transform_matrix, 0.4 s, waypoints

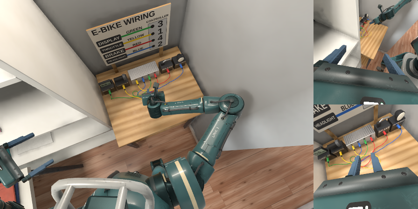R 488 -266 1020, 71 -17 -68, -24 -97 0, 30. L 336 212 1252, 34 -75 -56, -94 -33 -13, 110. Base. Camera 159 -172 1836, 29 -10 -95, -37 -93 -1
right matrix: 0.662 -0.238 0.711 0.488 -0.162 -0.971 -0.175 -0.266 0.732 0.001 -0.681 1.020; gripper: 0.030
left matrix: 0.090 -0.936 0.341 0.336 -0.571 -0.329 -0.752 0.212 0.816 -0.127 -0.564 1.252; gripper: 0.110
base: 0.000 0.000 0.000

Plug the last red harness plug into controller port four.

right matrix: 0.653 -0.255 0.713 0.477 -0.171 -0.967 -0.189 -0.259 0.738 0.002 -0.675 1.029
